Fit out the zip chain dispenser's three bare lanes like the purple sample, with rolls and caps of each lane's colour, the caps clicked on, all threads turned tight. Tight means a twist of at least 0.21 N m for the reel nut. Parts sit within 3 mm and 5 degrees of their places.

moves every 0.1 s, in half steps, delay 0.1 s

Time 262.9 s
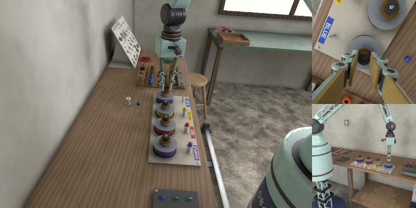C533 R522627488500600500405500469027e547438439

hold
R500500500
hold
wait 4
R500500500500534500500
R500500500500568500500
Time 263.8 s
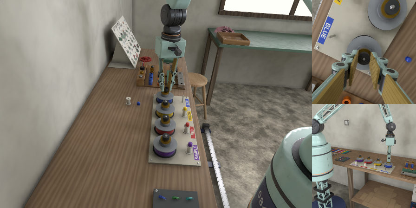C533 R522627488500600500404500472027e547438439

R500500500500580500500
R500500500498580501500
R500500500498580501500
R500500500500580500500
R500500500502580499500
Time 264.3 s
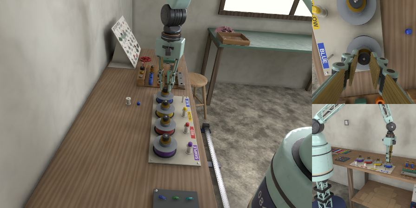C533 R522627488499600499410500544027e547438439

R500500500500582500500
R500500500498582501500
R500500500498580501500
R500500500500580500500
R500500500500580500490
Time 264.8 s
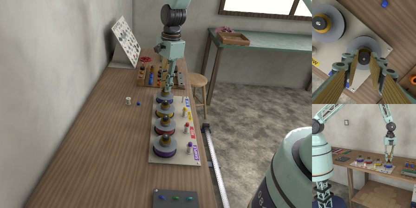C533 R522627488500600500465500594027e547438439

R500500500500582500500
R500500500500582500500
R500500500500582500500
R500500500498580501500
R500500500500580500500
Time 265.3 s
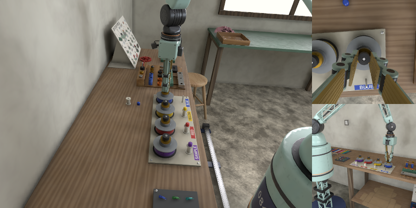C533 R522627488500600500539500592027e547438439

R500500500500582500500
R500500500500582500500
R500500500498580501500
R500500500500580500500
R500500500500582500500
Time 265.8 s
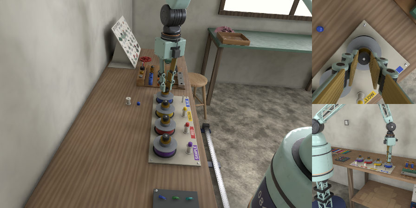C533 R522627488500600500591500541027e547438439

R500500500500582500500
R500500500498580501500
R500500500500580500500
R500500500500582500500
R500500500500582500500
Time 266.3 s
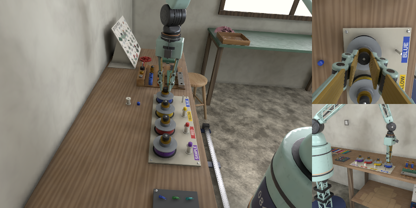C533 R522627488500600500594500467026e547439439

R500500500500582500500
R500500500500580500500
R500500500500580500500
R500500500500580500500
R500500500500582500500
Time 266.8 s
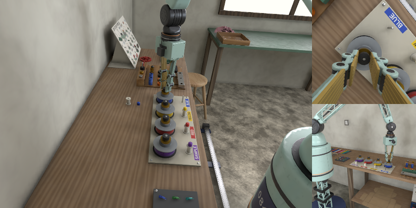C533 R522627488500600500546500411026e547439439

R500500500500582500500
R500500500501582502500
R500500500500580500500
R500500500500580500500
R500500500500582500500
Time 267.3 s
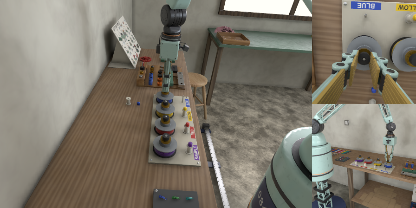C533 R522627488500600500473500404026e547439439

R500500500500582500500
R500500500500576500510
R500500500500548500500
hold
R498500501500502500500
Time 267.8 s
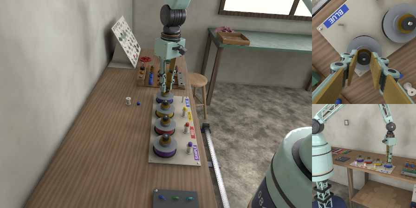C533 R522627488500600500423500436037e547439439

R500500500500494500500
R500500500500466500500
R500500500500436500500
R500500500500420500500
R500500500500416500500
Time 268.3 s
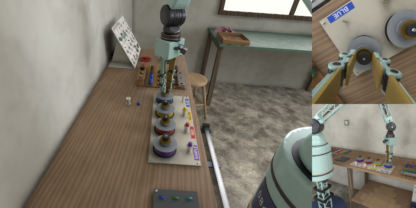C533 R522627488500600500447500415037e547439439

R500500500500418500500
R500500500500418500500
R500500500500418500500
R500500500500418500500
R500500500500418500500
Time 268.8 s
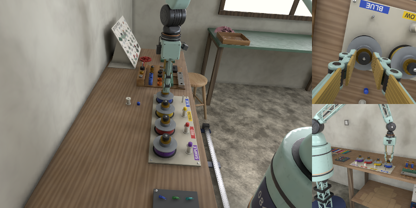C533 R522627488500600500521500402037e547439439

R500500500500418500500
R500500500500420500500
R500500500500420500500
R500500500500418500500
R500500500500418500500
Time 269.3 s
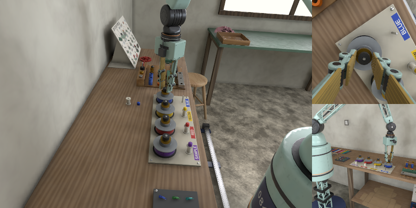C533 R522627488500600500582500443037e547439439

R500500500500418500500
R500500500500418500500
R500500500500418500500
R500500500500420500500
R500500500500418500500
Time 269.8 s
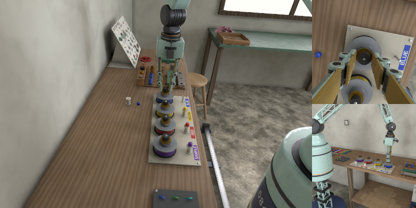C533 R522627488500600500599500516037e547439439

R500500500500418500500
R500500500500418500500
R500500500500418500500
R500500500500420500500
R500500500500420500500
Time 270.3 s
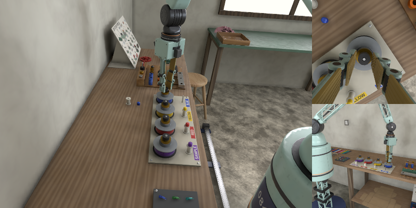C533 R522627488500600500560500580037e547439439

R500500500500418500500
R500500500500418500500
R500500500500418500500
R500500500500418500500
R500500500500418500500
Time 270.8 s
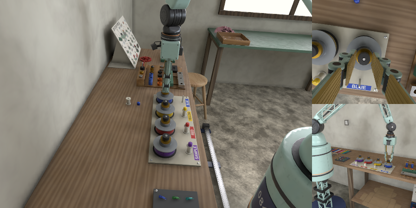C533 R522627488500600500488500599037e547439439

R500500500501420502500
R500500500501420502500
R500500500500418500500
R500500500502418499500
R500500500500418500500
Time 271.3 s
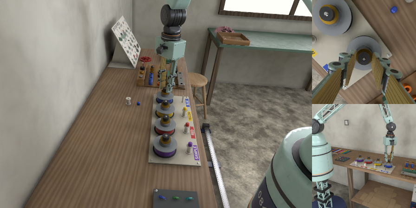C533 R521627488500600500423500564037e547439439

R500498500500422500500
R501500502500450500500
R500500500500480500500
hold
R500500500500502500482
